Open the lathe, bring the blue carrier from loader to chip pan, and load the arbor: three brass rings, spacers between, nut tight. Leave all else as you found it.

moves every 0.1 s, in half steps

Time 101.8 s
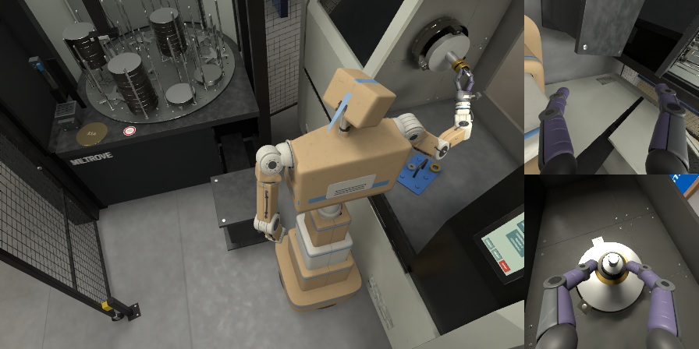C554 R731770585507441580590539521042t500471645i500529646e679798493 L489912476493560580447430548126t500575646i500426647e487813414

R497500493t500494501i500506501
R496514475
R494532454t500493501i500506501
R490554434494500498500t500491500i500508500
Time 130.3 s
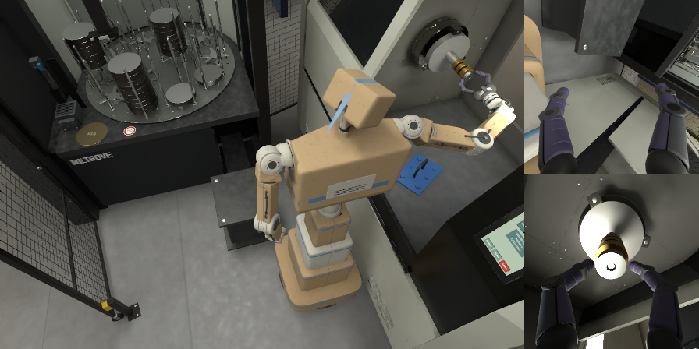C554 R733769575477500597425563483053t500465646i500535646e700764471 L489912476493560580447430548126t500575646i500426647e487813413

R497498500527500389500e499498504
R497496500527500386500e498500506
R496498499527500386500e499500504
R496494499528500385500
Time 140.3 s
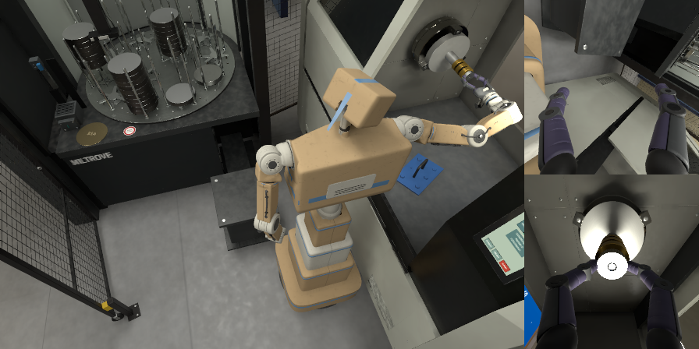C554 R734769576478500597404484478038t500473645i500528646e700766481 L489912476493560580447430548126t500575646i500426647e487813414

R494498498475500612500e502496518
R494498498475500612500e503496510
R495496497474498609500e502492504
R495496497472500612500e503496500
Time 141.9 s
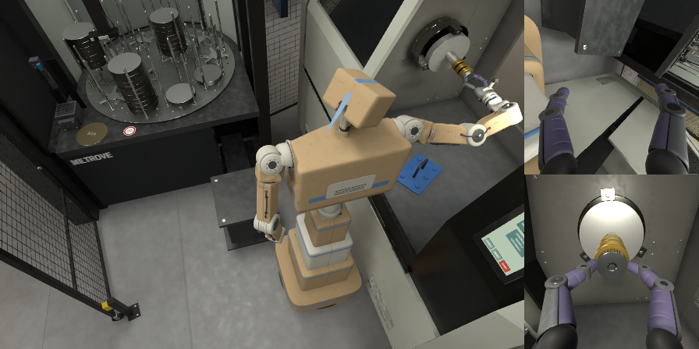C554 R733769576477500597596515522040t500472646i500528646e699766483 L489912476493560580447430548126t500575646i500426647e487813413

Rt500497500i500503500
R496496499503500490500t500496500i500505500
R496496499512500452500t500495500i500505500
R496496499521500412500
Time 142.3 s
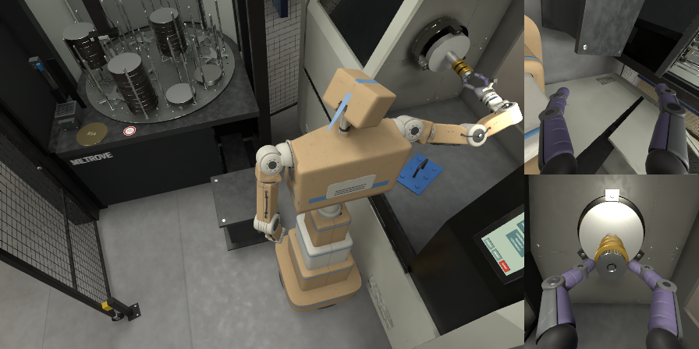C554 R734769576477500597597492523050t500466646i500533646e700766483 L489912476493560580447430548126t500575646i500426647e487813413

R497498498526500391500
R497498498527500389500
R496496499526500391500
R496498499527502389500
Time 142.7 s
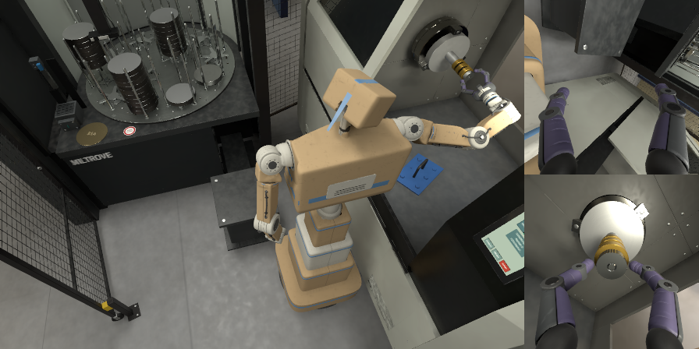C554 R733769576477500597560421514053t500465646i500534646e700766478 L489912476493560580447430548126t500575646i500426647e487813413

R496496499527500389500
R497496500528500388500
R497496500527500389500
R497498498527500389500
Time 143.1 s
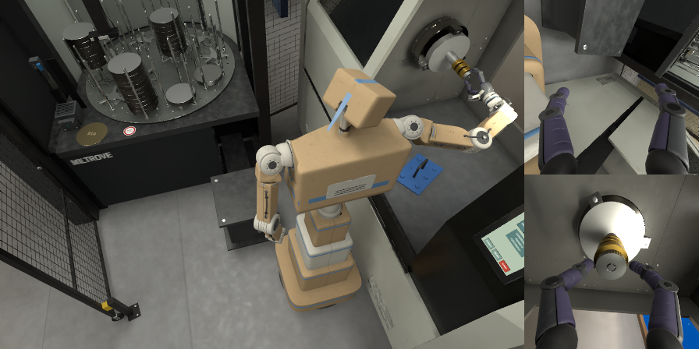C554 R733769576477500597492400498053t500465646i500534646e700765473 L489912476493560580447430548126t500575646i500426647e487813413

R497498498526502391500
R497496500527502389500e500498497
R497496500528500388500e500502507
R497496500527500389500
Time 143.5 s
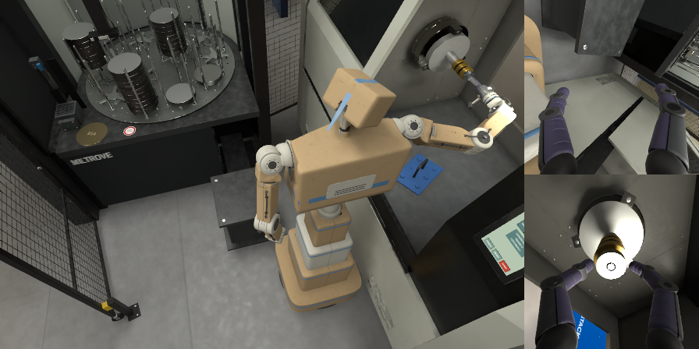C554 R733769576477500597418446480053t500465646i500534646e700764472 L489912476493560580447430548126t500575646i500426647e487813414

R497498500527500386500e500498503
R496496499527500386500e499500504
R496494499527500386500e499502504
R496498499525500388500
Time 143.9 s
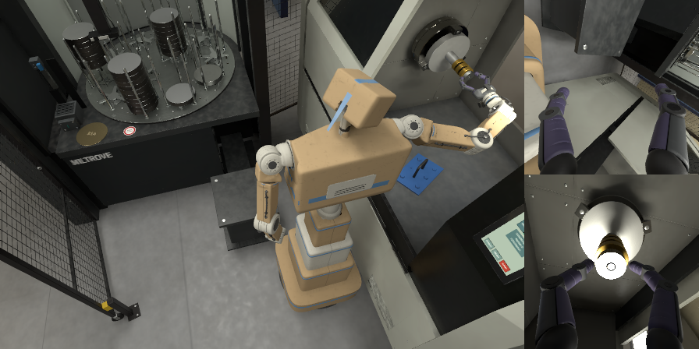C554 R733769576477500597406528478053t500465646i500534646e700764472 L489912476493560580447430548126t500575646i500426647e487813413

R497496500527500389500e499500504
R497498500526500391500
R497496500528500388500e499502504
R496498499527500386500e499502502
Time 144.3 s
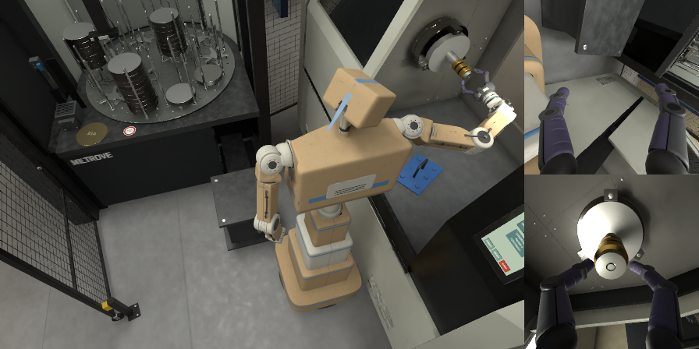C554 R733769576477500597457590490053t500465646i500534646e700764472 L489912476493560580447430548126t500575646i500426647e487813414

R498496499527500389500e498502503
R496496499527500389500t500505500i500496500
R497496500527500386500
R496498499525500395500i500496500e502492494
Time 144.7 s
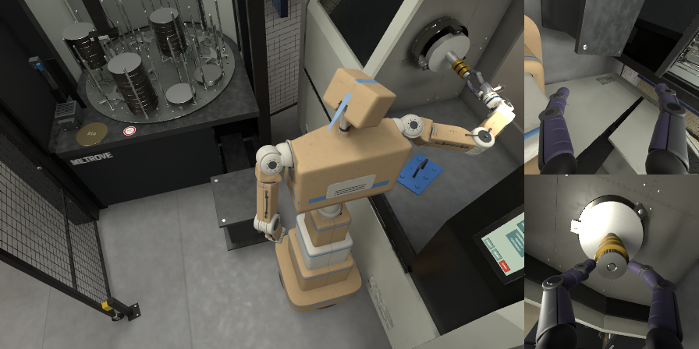C554 R733769576477501597536593508046t500469646i500532646e700763470 L489912476493560580447430548126t500575646i500426647e487813414

R496496499517500434500t500504500i500496500
Rt500504500i500496500
Rt500501500i500499500
Rt500513497i500480495
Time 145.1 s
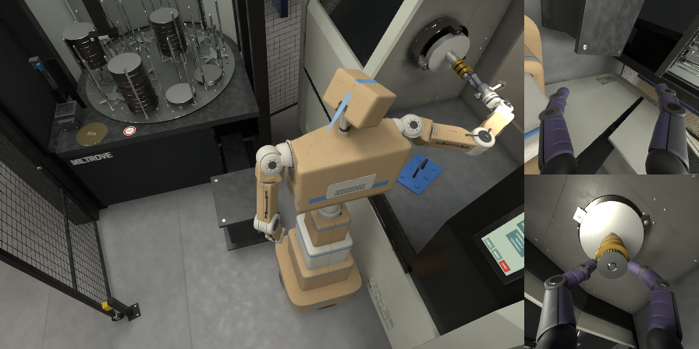C554 R733769576477500597553584512043t500471646i500531646e700762470 L489912476493560580447430548126t500575646i500426647e487813413

R497498500497500508500t500526490i500462484
R497498500489500544500t500534484i500451474
R498496499479500585500i500453475
R498496499475500607500t500535484i500452474
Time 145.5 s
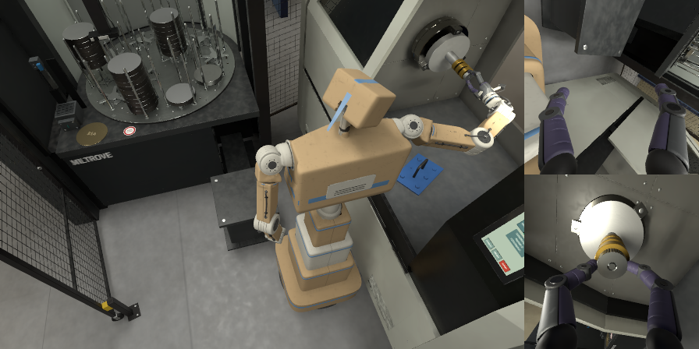C554 R733769576477500597514599503039t500473645i500528646e700763471 L489912476493560580447430548126t500575646i500426647e487813413

R498498499473500614500
R498498499473500611500
R498498499472500612500
R498498499472500608500e499504529
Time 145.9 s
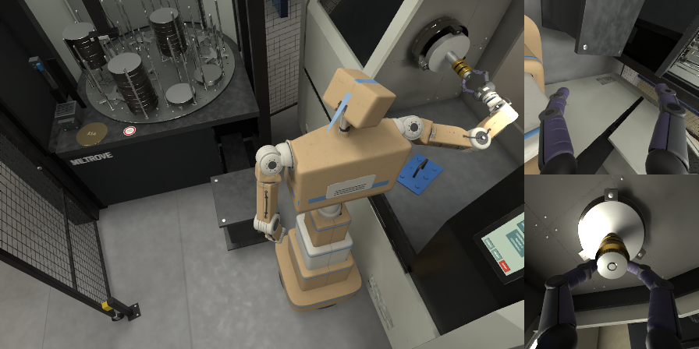C554 R733769576477500597438577486039t500473645i500528646e700766474 L489912476493560580447430548126t500575646i500426647e487813413

R498500499473500611500t500533485i500453475
R497500498473500611500
R497498498473500611500
R497498498473500611500
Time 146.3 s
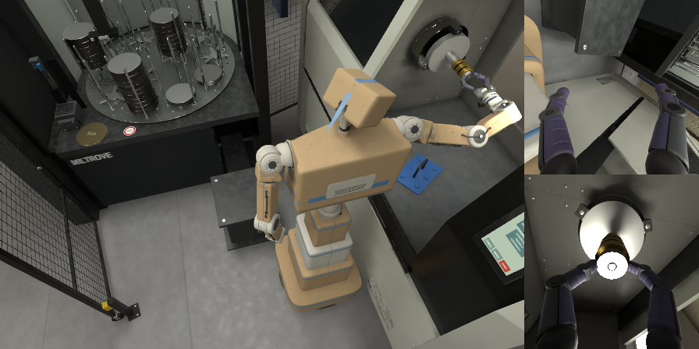C554 R734769576477500597403504477039t500473645i500528646e700766480 L489912476493560580447430548126t500575646i500426647e487813414

R496498499473500611500
R494498498473500611500
R494498498473500611500e500498507
R494498498474500609500e501500498
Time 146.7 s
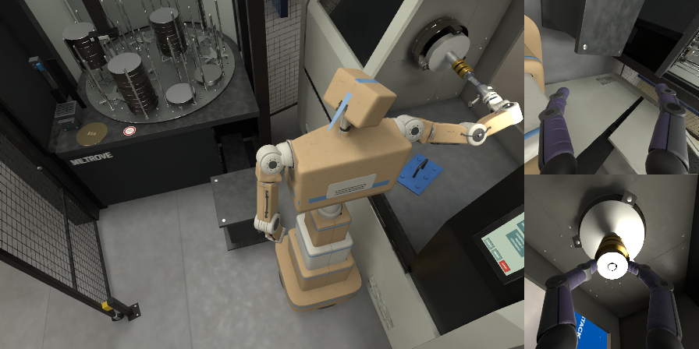C554 R734769576477500597424437482039t500473645i500528646e700766484 L489912476493560580447430548126t500575646i500426647e487813414

R495498497473500614500e503498500
R494496498473500614500e502498501
R494496498474500609500e501500498
R494496498474500609500e503498500
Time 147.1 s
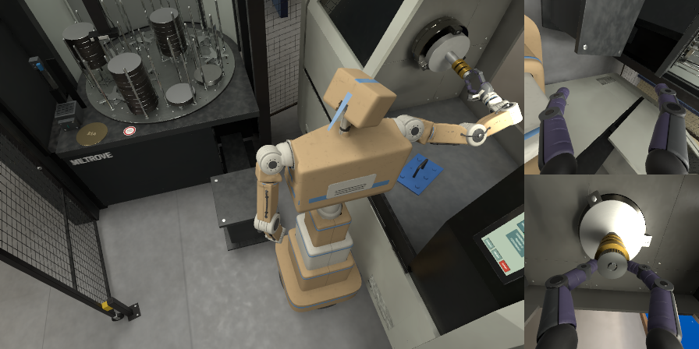C554 R734769576478500597505400501039t500473645i500528646e699766483 L489912476493560580447430548126t500575646i500426647e487813414

R494494498473500611500e502496501
R494494498473500611500e500496503
R494494498474500609500e502496501
R495494497476500610500e502498501
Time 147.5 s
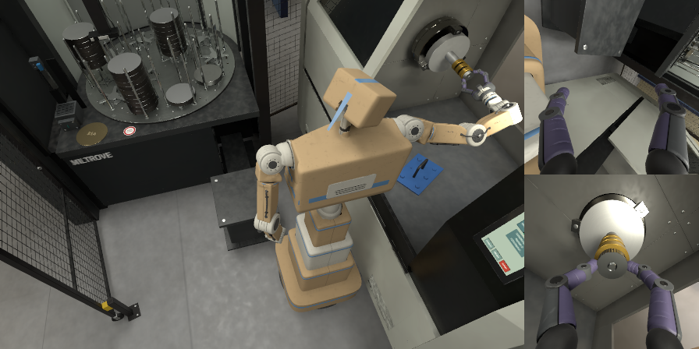C554 R733769576478500597569429516039t500473645i500528646e699766483 L489912476493560580447430548126t500575646i500426647e487813414

R497494498475500612500e500496500
R496494499475500612500e502496501
R497494498475500605500t500526490i500463484e500494503
R497494498485500570500t500509498i500486497
